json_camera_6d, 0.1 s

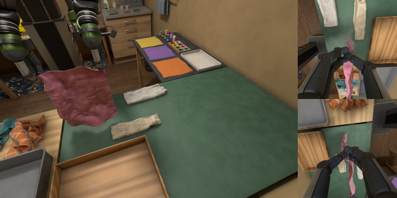R -401 -75 487, 3 72 70, -31 -65 69, 0, tips 0 -6 145, 12 0 146, -12 5 148. L -187 -131 532, 3 72 70, 19 68 -71, 0, tips 0 0 143, 12 -5 147, -12 2 146. Base. Camera 600, -4 -71 -70
{"right": {"position": [-0.401, -0.075, 0.487], "rotation": [-0.949, 0.242, -0.202, -0.313, -0.654, 0.688], "gripper": 0.000, "thumb": [0.000, -0.006, 0.145], "index": [0.012, 0.000, 0.146], "middle": [-0.012, 0.005, 0.148]}, "left": {"position": [-0.187, -0.131, 0.532], "rotation": [0.982, -0.154, 0.109, 0.186, 0.681, -0.708], "gripper": 0.000, "thumb": [0.000, 0.000, 0.143], "index": [0.012, -0.005, 0.147], "middle": [-0.012, 0.002, 0.146]}, "base": [0.000, 0.000, 0.000]}

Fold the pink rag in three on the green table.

{"right": {"position": [-0.402, -0.087, 0.476], "rotation": [-0.950, 0.240, -0.202, -0.312, -0.655, 0.688], "gripper": 0.000, "thumb": [0.000, 0.022, 0.128], "index": [0.012, -0.020, 0.134], "middle": [-0.012, -0.021, 0.133]}, "left": {"position": [-0.185, -0.143, 0.521], "rotation": [0.982, -0.154, 0.109, 0.186, 0.682, -0.707], "gripper": 0.000, "thumb": [0.000, -0.023, 0.128], "index": [0.012, 0.017, 0.135], "middle": [-0.012, 0.021, 0.134]}, "base": [0.000, 0.000, 0.000]}
